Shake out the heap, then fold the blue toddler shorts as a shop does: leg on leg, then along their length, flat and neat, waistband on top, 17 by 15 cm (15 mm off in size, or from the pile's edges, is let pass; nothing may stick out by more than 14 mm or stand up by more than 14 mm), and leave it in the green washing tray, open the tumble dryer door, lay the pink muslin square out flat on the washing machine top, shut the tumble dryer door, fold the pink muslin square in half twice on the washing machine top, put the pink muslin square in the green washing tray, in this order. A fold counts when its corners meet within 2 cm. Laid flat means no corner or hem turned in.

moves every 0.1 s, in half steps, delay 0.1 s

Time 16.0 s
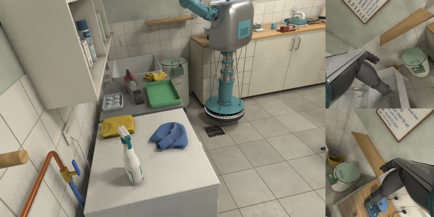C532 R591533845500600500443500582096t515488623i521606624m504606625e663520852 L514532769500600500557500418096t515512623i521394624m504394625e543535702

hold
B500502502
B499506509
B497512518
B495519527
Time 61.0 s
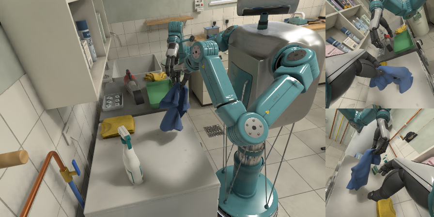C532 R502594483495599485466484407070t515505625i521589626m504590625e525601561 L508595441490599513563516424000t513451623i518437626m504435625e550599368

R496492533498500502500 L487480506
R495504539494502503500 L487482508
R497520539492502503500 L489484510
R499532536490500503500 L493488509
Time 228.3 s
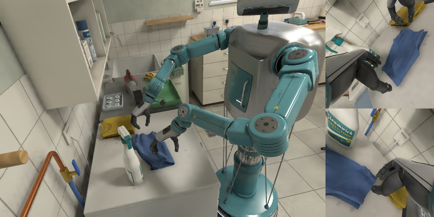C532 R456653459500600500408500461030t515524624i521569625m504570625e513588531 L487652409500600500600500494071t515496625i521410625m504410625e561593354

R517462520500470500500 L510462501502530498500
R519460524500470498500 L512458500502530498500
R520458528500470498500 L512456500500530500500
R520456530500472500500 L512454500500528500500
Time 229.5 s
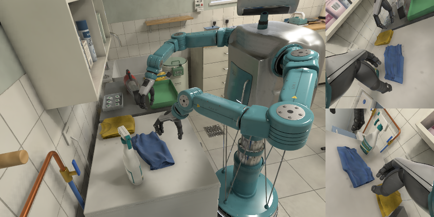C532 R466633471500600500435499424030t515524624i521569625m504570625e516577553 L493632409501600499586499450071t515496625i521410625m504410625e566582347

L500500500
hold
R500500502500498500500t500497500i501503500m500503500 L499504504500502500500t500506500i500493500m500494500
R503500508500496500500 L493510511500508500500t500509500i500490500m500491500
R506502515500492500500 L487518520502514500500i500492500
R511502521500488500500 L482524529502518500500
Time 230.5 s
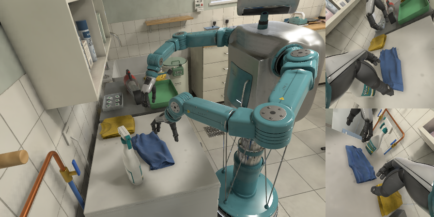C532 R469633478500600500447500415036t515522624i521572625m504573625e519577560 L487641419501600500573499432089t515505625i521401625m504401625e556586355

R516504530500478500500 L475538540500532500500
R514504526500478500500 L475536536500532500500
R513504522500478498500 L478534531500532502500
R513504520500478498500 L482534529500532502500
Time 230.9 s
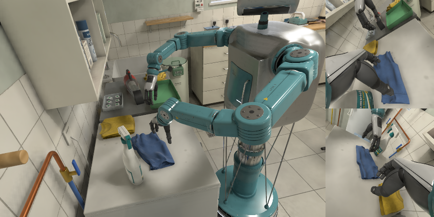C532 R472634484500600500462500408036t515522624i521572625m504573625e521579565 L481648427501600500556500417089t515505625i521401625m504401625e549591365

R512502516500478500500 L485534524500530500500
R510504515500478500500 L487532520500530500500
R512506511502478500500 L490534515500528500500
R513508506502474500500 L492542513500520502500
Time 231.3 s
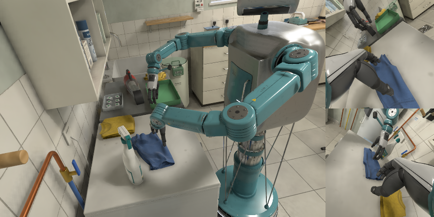C532 R475634487500600500477500403036t515522624i521572625m504573625e522581567 L478655431501600500536500407089t515505625i521401625m504401625e544596374

R514510502500472500500 L493550511500512502500
R516514502500470500500 L493554509
R514516502500470500500 L495550509
R510516501500474498500 L497542506
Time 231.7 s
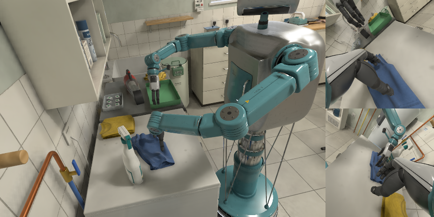C532 R478637488500600500498500400036t515522624i521572625m504573625e522583565 L477666434500600501528501404089t515505625i521401625m504401625e543602382

R506514501500478498500 L496530503
R502510500500484500500 L498522500
R500506500500490500500e495496493 L500512502
R500504500 L500506500
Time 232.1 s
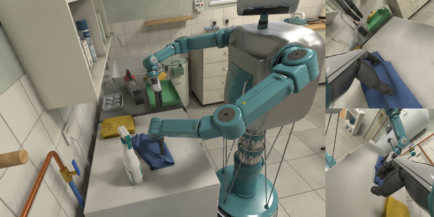C532 R479639488500600500512500401036t515522624i521572625m504573625e521585563 L477672434500600501529500404089t515505625i521401625m504401625e543604384

hold
L500500500
Le496492501
hold
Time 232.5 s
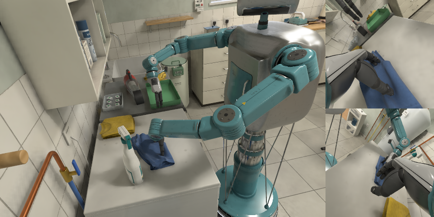C532 R479640488500600500513500401036t515522624i521572625m504573625e521584563 L477672435500600500529500404089t515505625i521401625m504401625e543604384

hold
hold
L500502500
L500506500
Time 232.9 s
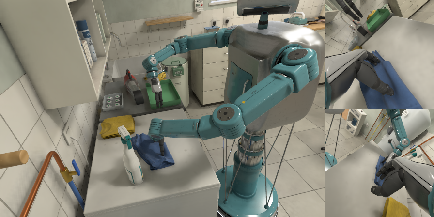C532 R479640488500600500513500401036t515522624i521572625m504573625e521584563 L476672435500600500529500404089t515505625i521401625m504401625e543603384

L500508500
L500506500
L500504500
L500504500
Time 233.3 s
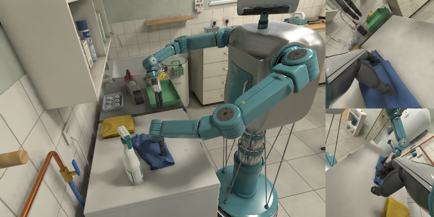C532 R479640488500600500513500401036t515522624i521572625m504573625e521584563 L476673435500600500529501404090t515506625i521401625m504401625e543604385

L500504500
Lm500499500
Lt501500500
L500504500
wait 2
L502504500
R500500500 L504504501i501500500
L509504505500502498500
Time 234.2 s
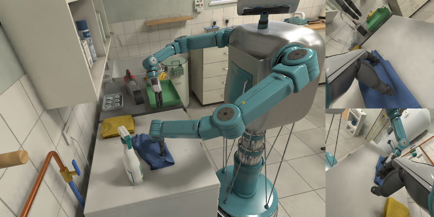C532 R479640488500600500513500401036t515522624i521572625m504573625e521584563 L477673435500600501529501404090t515506625i521401625m504401625e543604385

L517504508
L521504509500504500500
L526504511
L530504512498504498500t500500499
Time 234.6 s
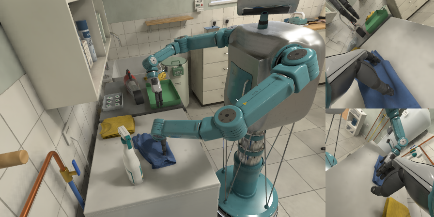C532 R479640488500600500513500401036t515522624i521572625m504573625e521584563 L480673437499600501527501404090t515506624i521401625m504401625e545605382

L532504514498504498500
L532504514500504498500
L532506514500504498500
L532504514500506498500i500501500m500500501
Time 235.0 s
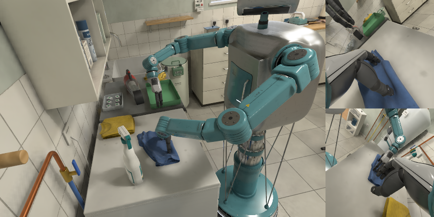C532 R479640488500600500513500401036t515522624i521572625m504573625e521584563 L486673439500600500524500403091t515506624i521401625m504400625e547605379

L532504514t500499501
L532506514500504498500
L532506514498504500500
L532504514498506498500
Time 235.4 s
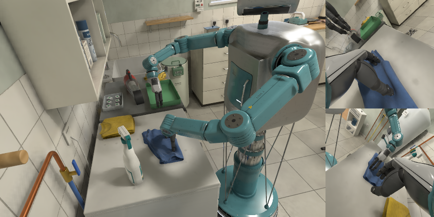C532 R479640488500600500513500401036t515522624i521572625m504573625e521584563 L492673442500600500521501402090t515506624i521401625m504401626e548605376

L532504512498506498500
L530506514i499500500
L528506512500504498500
L526504511500504498500
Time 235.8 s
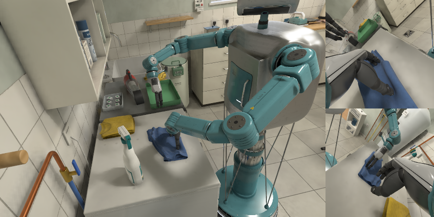C532 R479640488500600500513500401036t515522624i521572625m504573625e521584563 L498673445500600500518500402090t515505624i521401625m504401626e550606374

L521504507498504498500t501500500m501500500
L515506506i501500500
L510506503
hold
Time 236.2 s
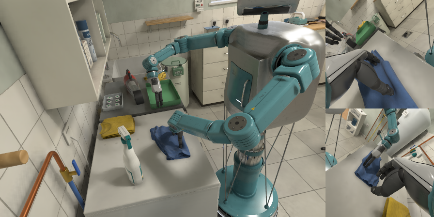C532 R479640488500600500513500401036t515522624i521572625m504573625e521584563 L501673446500600500517500401090t515505624i521401625m504401625e550606373

hold
hold
L502490500t501501500
L502478500
L502458498
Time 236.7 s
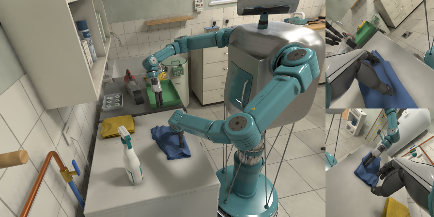C532 R479640488500600500513500401036t515522624i521572625m504573625e521584563 L501671446500600500517500401091t516506624i521401625m504400626e550605373

L501444496t499500500
L501434492500496500500
L502432486500488498500
L502436473500478498500
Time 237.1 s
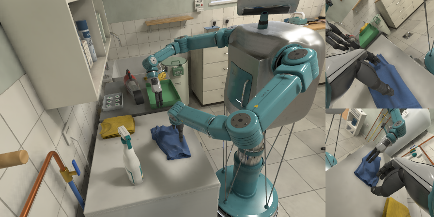C532 R479640488500600500513500401036t515522624i521572625m504573625e521584563 L502658445500600499521499402091t515506624i521401625m505400626e550599368

L505442459500472500500
L507448445500472500500e533462445
L507450434500474500500
L507450430500474500500
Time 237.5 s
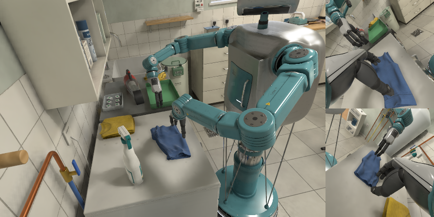C532 R479640488500600500513500401036t515522624i521572625m504573625e521584563 L503647434500600499539499408091t515506624i521401625m505400626e557591357

L507452430500476498500
L505458435500480498500
L505466445500484500500
L505472459500488500500
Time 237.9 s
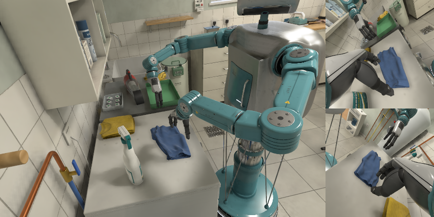C532 R479640488500600500513500401036t515522624i521572625m504573625e521584563 L504638420500600500553500415091t515506624i521401625m505400626e565586349

L504480471500492500500
L502490484500496500500
hold
hold
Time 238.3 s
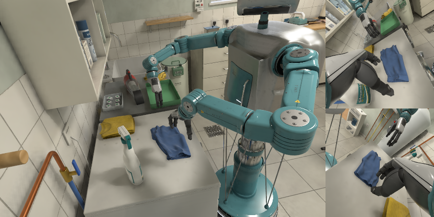C532 R479640488500600500513500401036t515522624i521572625m504573625e521584563 L505635416500600500556500417091t515506624i521401625m505400626e568585346

hold
R501508494t500499500i500502500m500501500
R504520485
R507534475
R510544466
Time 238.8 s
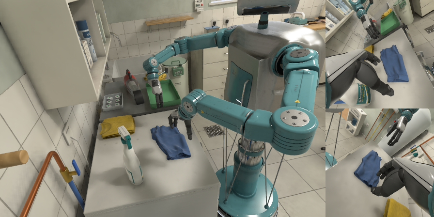C532 R480643485500600500513500401038t515521624i521573625m504573625e520586561 L505635416500600500556500417091t515506624i521401625m505400626e568585346

R511556460
R511564460500500502500
R510572466
R507576477e500534472
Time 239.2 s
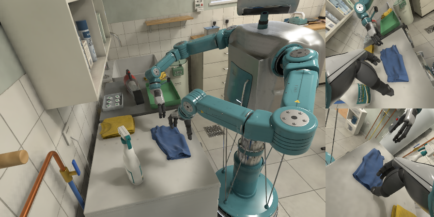C532 R482656477500600500513500401038t515521624i521574625m504574625e519593555 L505635416500600500556500417091t515506624i521401625m505400626e568585346

R504572487e503532477
R503562494e504530481
R501548496
R502534498
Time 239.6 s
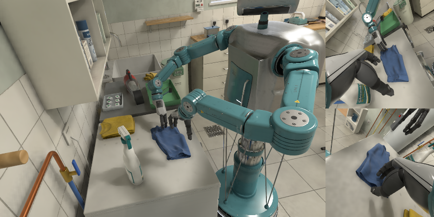C532 R483670475500600500513500401038t515521624i521574625m504574625e520599550 L505635416500600500556500417091t515506624i521401625m505400626e568585346

R500516500
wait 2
R500500500
hold
R500504500
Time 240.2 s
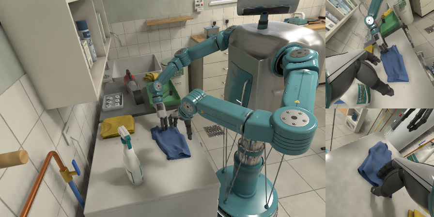C532 R483672475500600500513500401038t515521624i521574625m504574625e520600550 L505635416500600500556500417091t515506624i521401625m505400626e568585346

R500508500
R500510500
R500510500
R500508500
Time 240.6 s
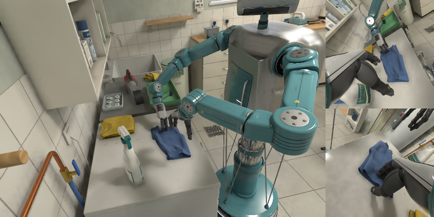C532 R483673475499600500513500401038t515521624i521574625m504573625e521601549 L505635416500600500556500417091t515506624i521401625m505400626e568585346

R500508500
Rm500500501
Ri499500501
R500508502
Rm500501501
R500508502m500502501 L498500500
hold
Ri500501500
hold
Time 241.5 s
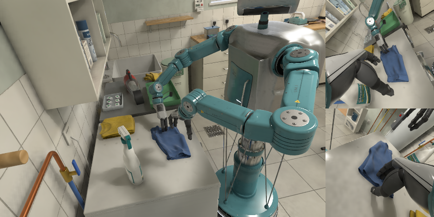C532 R483673475499600499513499401037t515521624i521573625m504573625e521602549 L505635416500600500556500417091t515506624i521401625m505400626e568585346

Rm500503501
Ri500502500
hold
Rt500502500i500498500m500498500
Rt500504500i500496500m500495500
Rt500504500i500496500
Rt500504500i500495500m500495500
R501506504t500503500i500496500m500495500
Rt500503500i500496500
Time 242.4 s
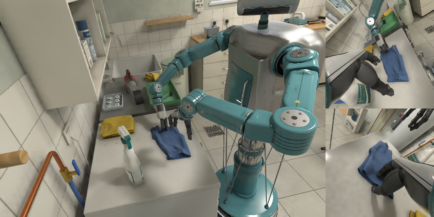C532 R483673475499600499513499401028t515525624i521569625m504568625e521602549 L505635416500600500556500417091t515506624i521401625m505400626e568585346

Rt500503500i500495500m500495500
Rt500504500m500495500
Ri500496500
R500508502t500504500i500495500m500495500
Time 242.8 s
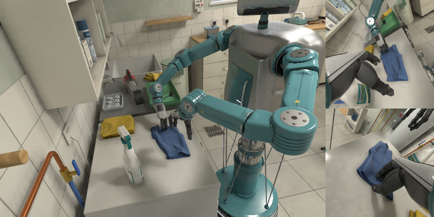C532 R483673475499600500513500401019t515529624i521564625m504562625e521602549 L505635416500600500556500417091t515506624i521401625m505400626e568585346

Rt500504500m500495500
Rt500504500i500495500
Rt500504500i500495500m500495500
Rt500504500i500495500m500495500
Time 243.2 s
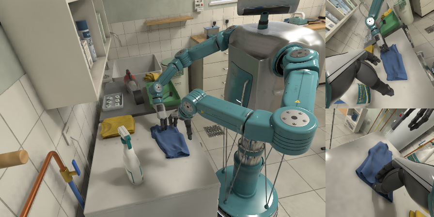C532 R482673475499600500513500401011t515532624i521559625m504557625e521602549 L505635416500600500556500417091t515506624i521401625m505400626e568585346

Rt500504500i500494500
Rt500505500i500494500m500495500
Rt500506500i500493499m500495500
Rt500506500i500498499m500495500
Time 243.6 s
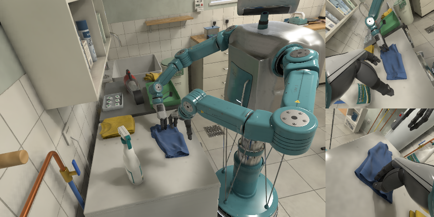C532 R482673475499600500513500401004t515535625i521555626m504553625e521602549 L505635416500600500556500417091t515506624i521401625m505400626e568585346

Rt500508499m500495500
Rt501510497i499492498m500497499
Rt502522491i498483494m501494496
Rt504533485i497476490m501490494
